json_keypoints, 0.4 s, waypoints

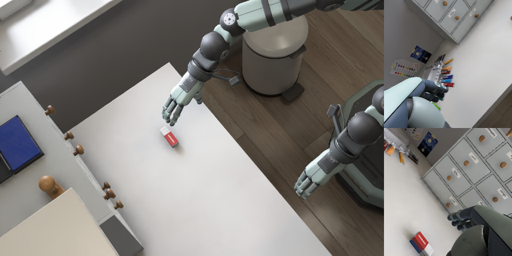R 701 -338 126, 20 5 -98, 97 9 21, 81, tips 13 -10 103, 18 89 104, 3 89 105, -11 90 102. L 573 8 183, 0 0 -100, -100 0 0, 81, tips 13 10 103, 18 -89 104, 3 -89 105, -11 -90 102. Camera 954 204 1436, -17 -35 -92, -80 59 -8
{"right": {"points": [676.8, -344.1, 242.8, 652.4, -342.4, 115.0, 750.3, -333.1, 136.0], "thumb": [12.6, -10.5, 103.2], "index": [17.9, 88.8, 104.3], "middle": [3.1, 89.4, 105.5], "ring": [-10.5, 89.8, 102.3]}, "left": {"points": [573.4, 7.9, 303.2, 522.9, 8.2, 183.3, 623.5, 8.1, 183.1], "thumb": [12.6, 10.3, 103.3], "index": [17.8, -89.0, 104.3], "middle": [3.4, -89.5, 105.3], "ring": [-10.6, -90.1, 102.1]}}

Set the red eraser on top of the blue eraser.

{"done": true}
